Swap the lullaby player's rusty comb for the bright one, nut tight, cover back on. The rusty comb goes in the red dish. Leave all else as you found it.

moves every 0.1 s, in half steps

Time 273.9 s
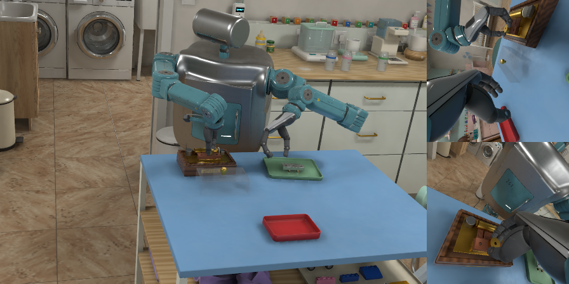C523 R516700700501600500518500598019t515529624i524562625m506563625e471653729 L572687675517582445596499528041t515481625i524425625m506425625e646671737

hold
R501500502500500500500t500514496i499493498m500494498
R501500502500502500500t500506498i500497499m500498499
R501500502500506500500t500499500i500501500m500501500
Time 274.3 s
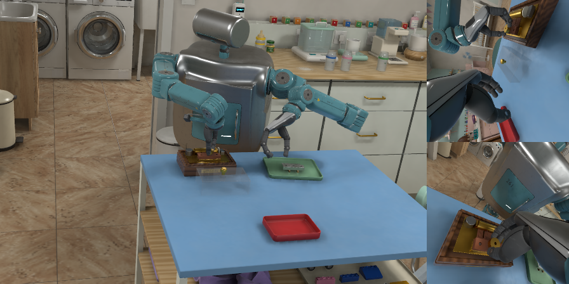C523 R516700700500600500518500598019t515528624i524562625m507563625e472653729 L572687675517582445596499528041t515481625i524425625m506425625e646671737

R500500500500510500500e487494502
R500500500500518500500t500499500i500502500m500502500
R500500500500550500500t500499500i500503500m500503500
R502500499500586500500t500497500i500504500m500504500e403502504
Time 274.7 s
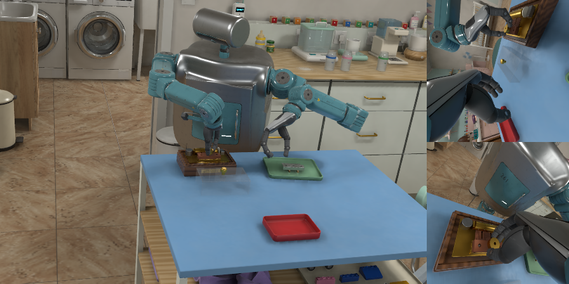C523 R516700700499600500537501593024t515525624i524564625m507565625e466653728 L572687675517582445596499528041t515481625i524425625m506425625e646671737

R499500498499608498500
R500498500499614498500t500499500i500502500e376490524
R500498500501614497500i500502500
R500498500501612497500e406462536
